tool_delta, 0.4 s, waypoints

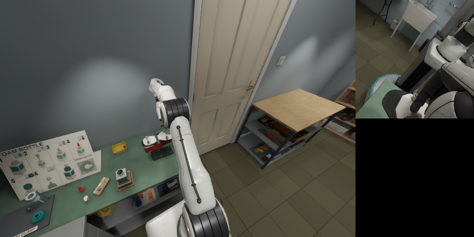R -48 616 634, 4 100 -4, 45 -6 -89, 16, tips 22 40 177, 22 92 178, 9 61 106, -14 57 94, -31 55 84. Base. Camera 835, 0 65 76, 100 0 0

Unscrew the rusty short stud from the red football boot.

R500499506498494573491t500507500i500495500m500500500r500501499l500500500 B500500500
